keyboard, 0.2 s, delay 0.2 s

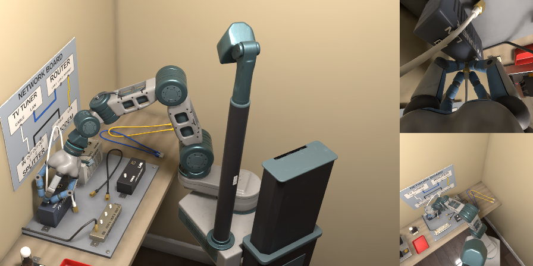R -388 1196 1199, -43 81 -40, 6 -42 -91, 18, tips 0 -18 157, 19 0 158, 0 18 158, -19 0 158. Base. Camera 1312, 4 61 79, 100 -7 0

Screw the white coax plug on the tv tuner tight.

> f1 s1 e13 x17 thumb 0 6 -5 index -18 0 -9 middle 0 -19 -9 ring 16 0 -9
